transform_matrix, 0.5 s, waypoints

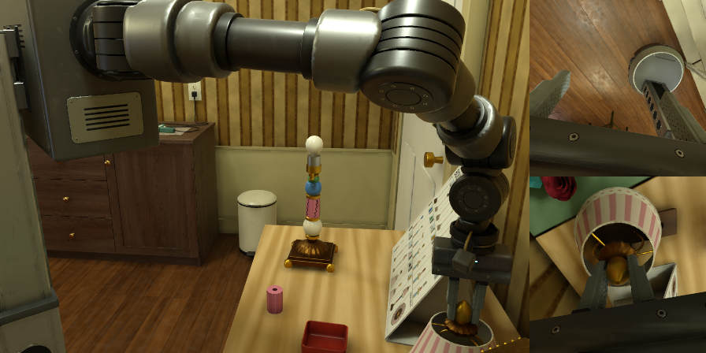R 460 -582 922, 0 -1 -100, -58 82 0, 25. L 332 477 1273, 0 0 -100, 0 -100 0, 110. Base. Camera -174 -912 1364, 56 77 -31, 81 -59 -1
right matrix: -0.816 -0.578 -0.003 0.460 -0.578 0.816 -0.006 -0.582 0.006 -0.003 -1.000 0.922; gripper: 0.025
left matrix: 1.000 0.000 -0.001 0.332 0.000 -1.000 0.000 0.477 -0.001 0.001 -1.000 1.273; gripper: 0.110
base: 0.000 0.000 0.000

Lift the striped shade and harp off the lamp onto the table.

right matrix: -0.816 -0.578 -0.006 0.460 -0.578 0.816 -0.004 -0.582 0.007 0.001 -1.000 0.922; gripper: 0.043
left matrix: 1.000 0.000 -0.001 0.332 0.000 -1.000 -0.001 0.477 -0.001 0.001 -1.000 1.273
base: 0.000 0.000 -0.001
